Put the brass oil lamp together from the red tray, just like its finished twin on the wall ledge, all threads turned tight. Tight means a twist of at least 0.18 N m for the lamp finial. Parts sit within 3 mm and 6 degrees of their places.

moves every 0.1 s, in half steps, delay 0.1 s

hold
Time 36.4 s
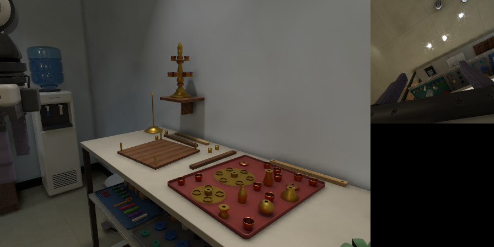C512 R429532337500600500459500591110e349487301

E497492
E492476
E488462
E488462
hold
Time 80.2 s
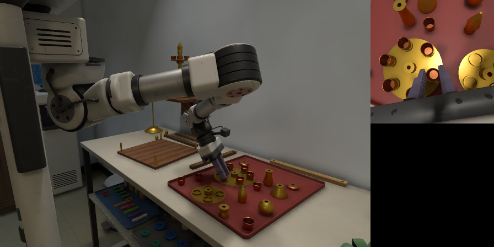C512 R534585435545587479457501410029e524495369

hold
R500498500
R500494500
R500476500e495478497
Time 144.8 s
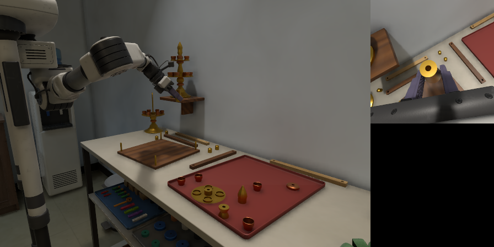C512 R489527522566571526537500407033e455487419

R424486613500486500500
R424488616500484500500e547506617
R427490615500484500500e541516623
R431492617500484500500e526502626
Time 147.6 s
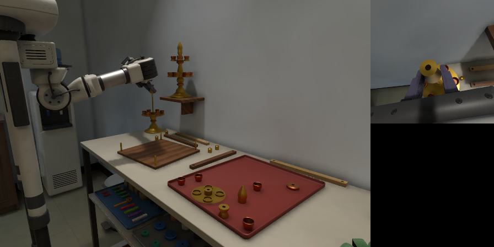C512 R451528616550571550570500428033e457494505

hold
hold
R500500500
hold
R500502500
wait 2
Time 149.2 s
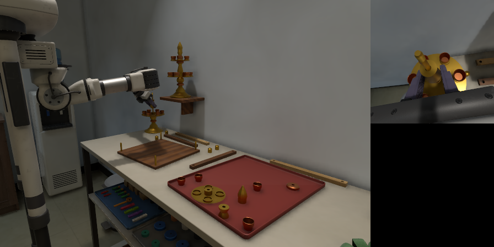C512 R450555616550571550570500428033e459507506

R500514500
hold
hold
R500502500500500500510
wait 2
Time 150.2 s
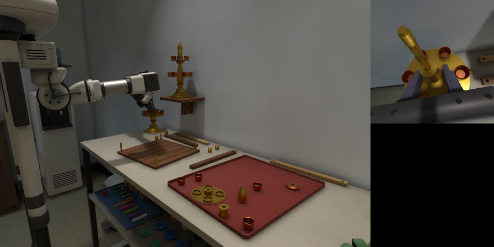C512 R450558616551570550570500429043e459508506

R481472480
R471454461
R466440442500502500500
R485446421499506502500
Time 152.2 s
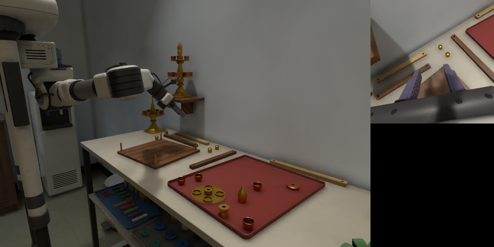C512 R500546513568571521529500404047e455502412

R587500393500518500500
R587500393500518500500
R587500393498518499500
R587504393498518499503
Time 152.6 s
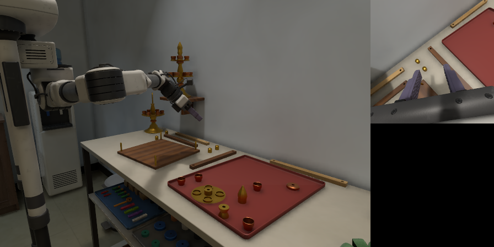C512 R519546490570571512516500401047e446504400

R588508395500518500500e475506475
R589514396500518500500
R590518399500518500500
R592524404500518500500
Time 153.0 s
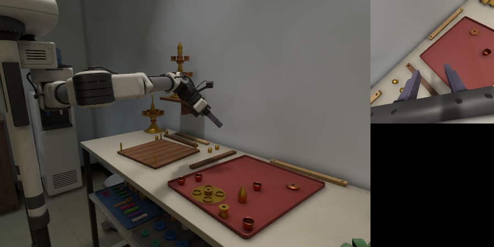C512 R537549468570571502503500400050e442507396

R593532405500518500500
R593538410498516499500e517522514
R594542413499516497500e522526519
R595546415501516498500e528528527
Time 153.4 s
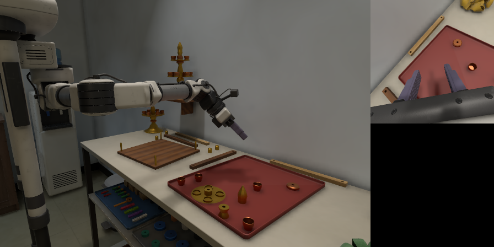C512 R557556449570571494491500400050e445512398

R596552418500516500500
R596554421498516499500
R595552423499516497500
R584560430501516498500
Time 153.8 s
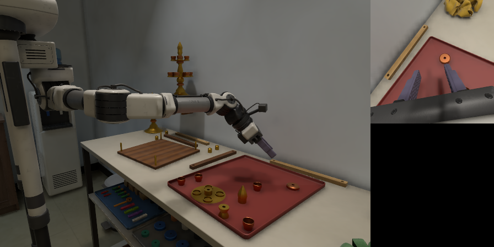C512 R577567431569571486480500402050e453519408

R570570443500512500500
R548568463498508499500
R525558484
R508538498
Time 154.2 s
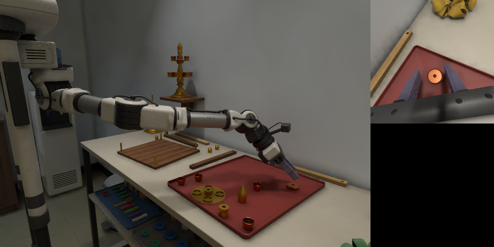C512 R588581422568571481473500404050e460527420

R502518505
hold
hold
hold
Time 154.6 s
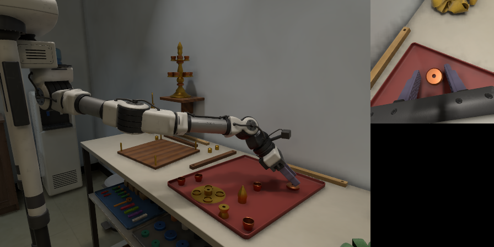C512 R588583422568571481474500404050e460529420

R503512499
R503524499
R502528501
R500522500
R500512500
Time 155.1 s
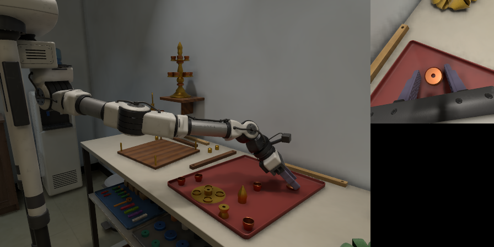C512 R588587422568571481474500404050e460531422

hold
hold
R500500500500502500477
hold
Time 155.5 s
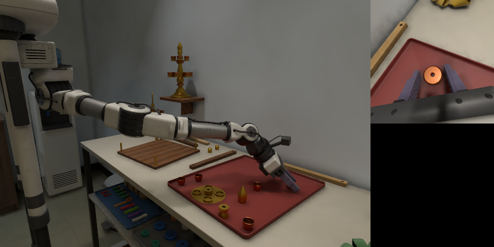C512 R588588422568571481473500404050e460531422

R500500500500500500500
hold
hold
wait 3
R500476500e499480493
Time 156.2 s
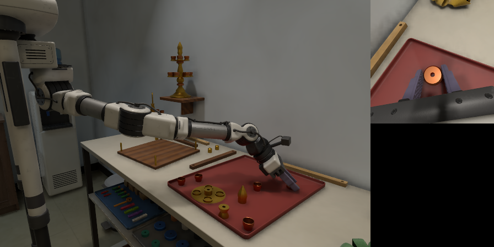C512 R588588422568571481473500404038e460531422

R499446502
R490412510500498500500
R474394522502496501500
R453398540502492501500
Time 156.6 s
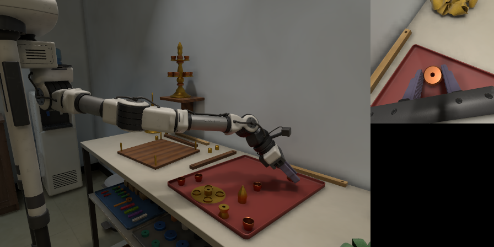C512 R587575424569570481474500403038e458523416

R433412559500488500500e461444435
R419426572500486500500
R412432577499486502500
R411436579501484503500
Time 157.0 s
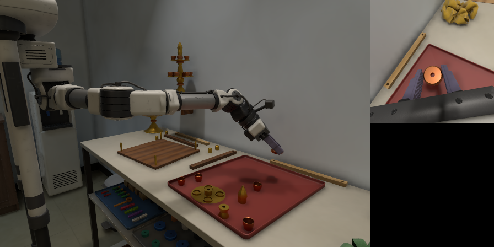C512 R573557436570570487482500402038e450512404

R411438579501484503500
R412440581502484501500e471458475
R411444586500484500500e477460483
R412450589500484500500e483460490
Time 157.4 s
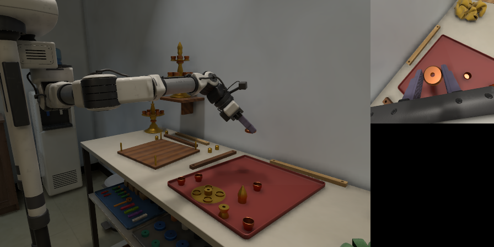C512 R554544453571570495493500400038e443504398

R412454593502484501500
R413460596501484503500
R412464597499484502500
R414470601500482500500
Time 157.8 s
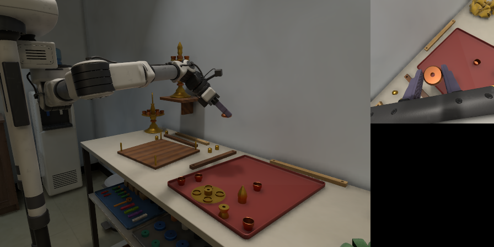C512 R536535472571571503504500400038e442498398

R415476604500482500500e515474522
R416480607502482501500e521472532
R415484608502482501500e528474541
R416488607500482500500e532480545
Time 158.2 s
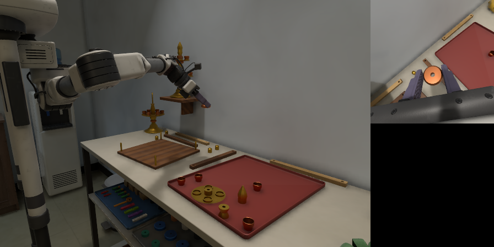C512 R518530494570570512517500401038e446493404

R418488608499482502500e536478554
R418488608499484502500e539476562
R418486608500484500500e540476572
R418488608500482500500e538476576
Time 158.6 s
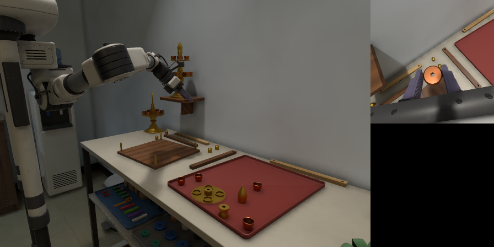C512 R501527516568571520529499404038e454488417

R418488608502482501500e534476583
R419488609502482501500e543504597
R421490609500482500500e545518605
R425494611500482500500e535506611
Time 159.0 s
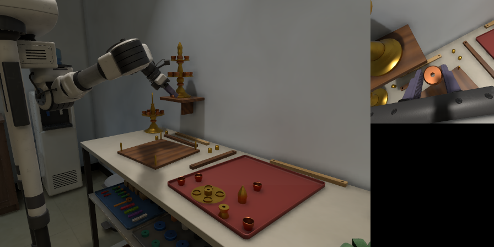C512 R483525539564571529541500409038e463487437

R425494614500484500500e521488615
R427492615500484500500e511484616
R430494614500482500500e503488614
R433496616502482501500e502508616
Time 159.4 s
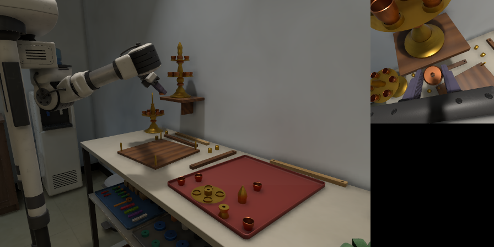C512 R468524563561571536552499414038e465484462

R434498619502482501500e502532620
R436500620502482501500
R437502618501482498500
R441500611501484498500
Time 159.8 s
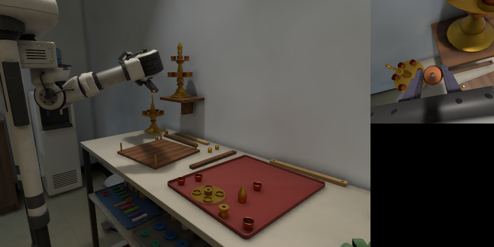C512 R455523588555571544562500422038e463489487

R448498599500486500500
R461498574502488501500
R475500550503492499500
R489500524
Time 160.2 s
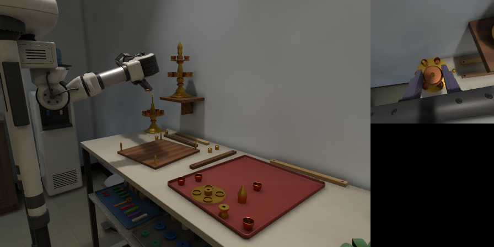C512 R445524607551571549569500428038e458490501

hold
hold
hold
hold
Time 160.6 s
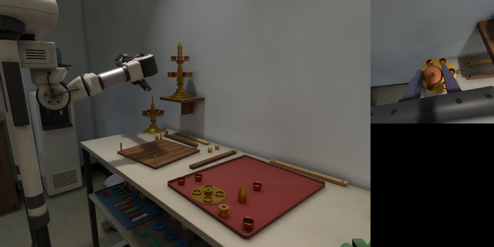C512 R444524609551571549570500428038e458490502

hold
R517498519e494494506
R533500535
R533508535
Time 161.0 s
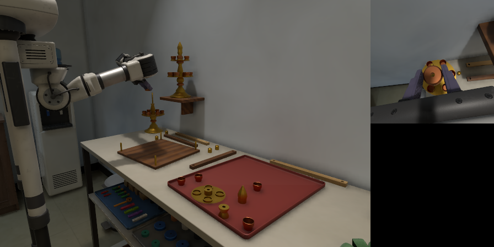C512 R447523613551571549570500428038e457490504

R526518523
R513520514
R504520505
R500514500
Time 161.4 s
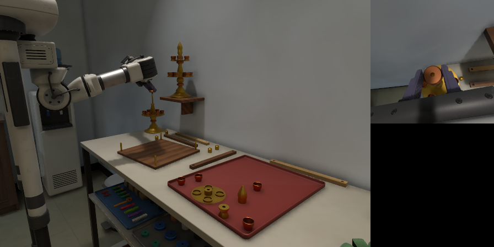C512 R451527616551570550570500428038e457493505

hold
R500502500
hold
R500504500
R500524500
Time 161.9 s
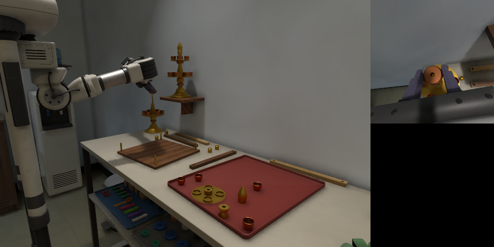C512 R451528616551570549570500428038e457493505

R498548499
R498562499
R500564500
R500550500e503520502
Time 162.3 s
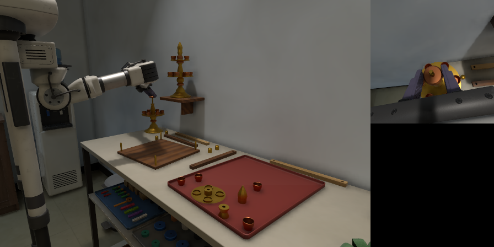C512 R450538616551571549570500428038e458499505

R500532500e502510501
R498512499e501502498
hold
hold
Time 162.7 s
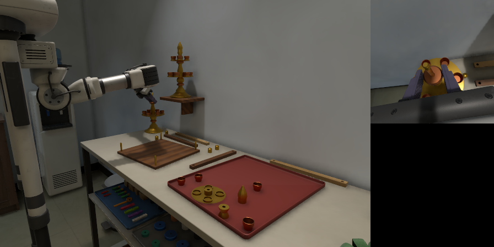C512 R450544616551570550570500428038e458500505

hold
R500502500499500502510
hold
hold
hold
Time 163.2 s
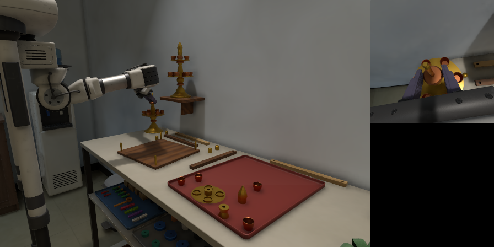C512 R450544616550571549570500428048e458501505

hold
hold
R494490494
R481472480
R469454460500502500500
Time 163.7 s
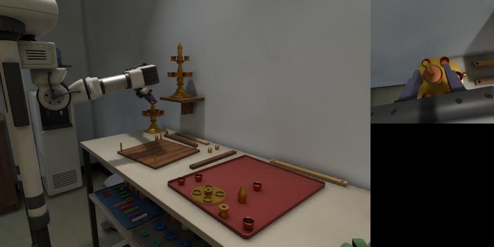C512 R449542614550571549570500428048e459499504

R466442438500504500500
R483456415500512500500
R512484395500522500500e520476438
R538510382498528499500e526486425
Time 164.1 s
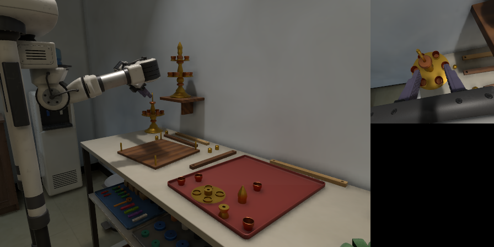C512 R445534597554570545564501423048e462493495

R553524372498532499500e527494414
R557528369500534500497
R557528367499536502500
R557526365499536502500
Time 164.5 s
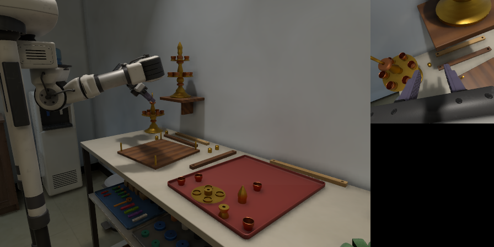C512 R456538570563570532544501410048e467494476

R557524365497536501500e510502400
R557518365498536499497
R557514365498536499500e495496394
R557512365500536500500e484486388
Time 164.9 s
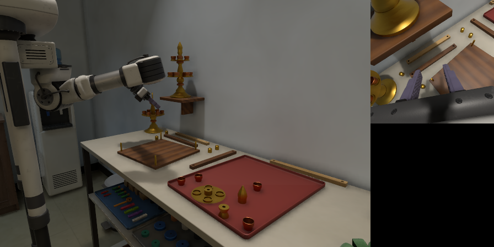C512 R467542542569570515521500402045e468494454

R555510364499536502500e476486386
R553508363499536502500
R555508364498536499497
R554506365498536499500
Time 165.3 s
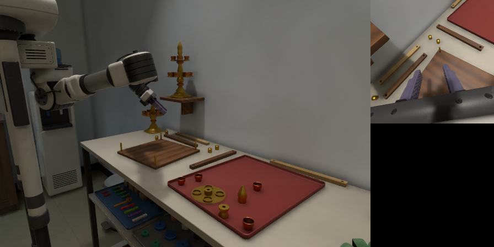C512 R479544514571571497495500400042e462493430

R552506364500536500500
R552508364500536500500e442502399
R551512366498534499500
R550516368498534499500
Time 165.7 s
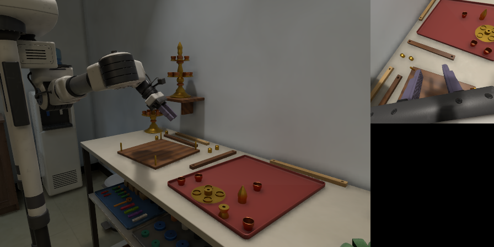C512 R490546485568571479470500404042e450495408

R550522368500534500500
R549528370500534500497
R548534371500534500500e447512448
R546542375500534500500e456518460
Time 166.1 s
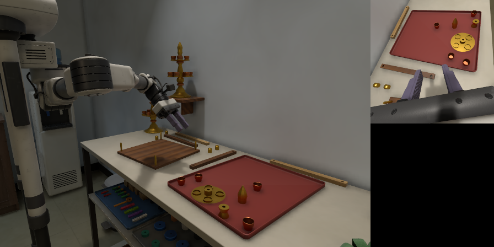C512 R500552458560571463448500415040e438498394

R545548377500532500500e460522464
R544554378500532500500
R544556380498530499500
R542558386498530499500
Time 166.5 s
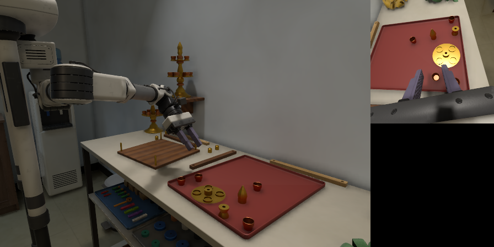C512 R509563432550571450429500429039e431504388

R540556394500528500500
R532546413500522500500
R523532437500516500500
R513518464500510500500
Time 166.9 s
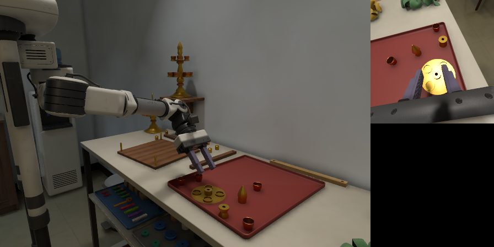C512 R516572413541571442418500442039e429510386

R507508488
hold
hold
hold
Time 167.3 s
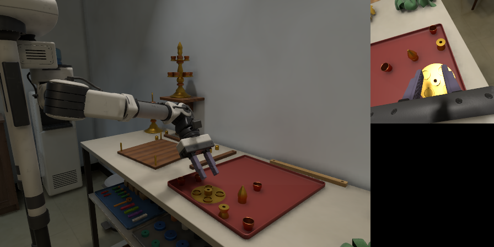C512 R517574411540571442417500444039e430511386

hold
R499518502
R499538506
R499554506
R500556504
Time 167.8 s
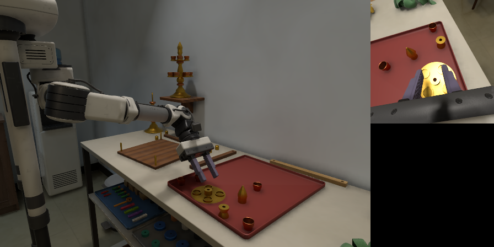C512 R517579412540571442418500443039e431515387

R499546502e510520503
R500532500
R500516500
hold
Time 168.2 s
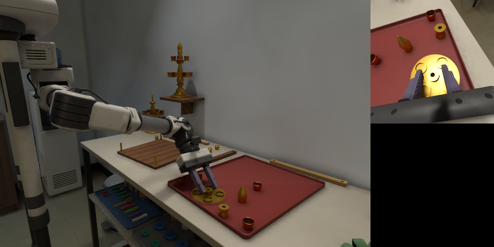C512 R516587412540571442417500444039e432518387

hold
R500500500500500500473
hold
hold
hold
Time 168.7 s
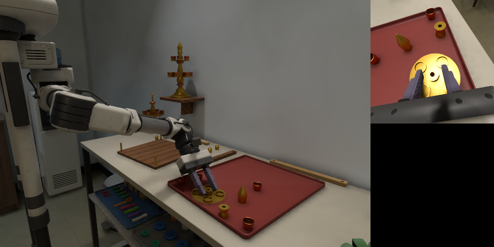C512 R516588412540571442417500444029e432518387

hold
hold
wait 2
R500474500
R499444502
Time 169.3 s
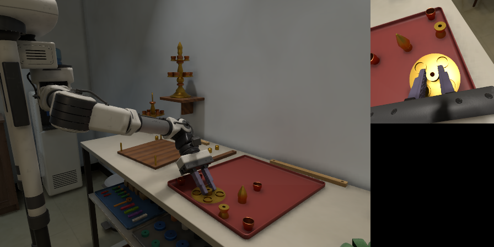C512 R516587412540571442417500444025e432517387

R494408510500498500500
R488388525500494500500
R480384553498488499500
R470392575498482499500e497440505
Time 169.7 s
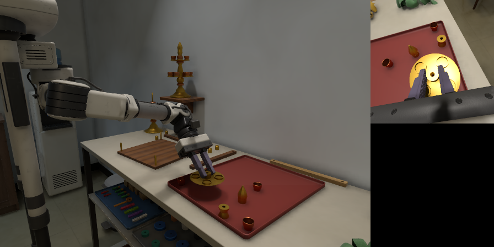C512 R515568416542571443419500441025e429507386

R464402590500478500500e502438513
R461408595500478500500
R462410598500476500500
R461412600500476500500
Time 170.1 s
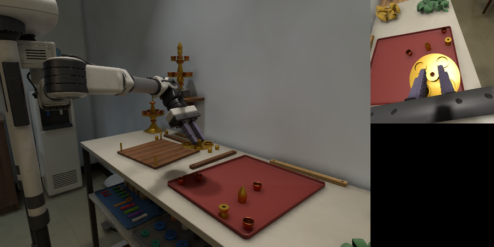C512 R507548435550571450429500429025e430495389

R459418603500476500500
R456422608500474500500
R456430613500474500500e533458543
R454436616500472500500e537456553
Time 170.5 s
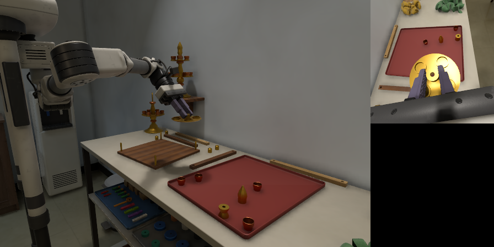C512 R499531456558571460443500418025e436487396

R452446620500472500500e543462558
R450454623500470500500e547466567
R448462627500470500500e550468575
R447470628500470500500e549470584
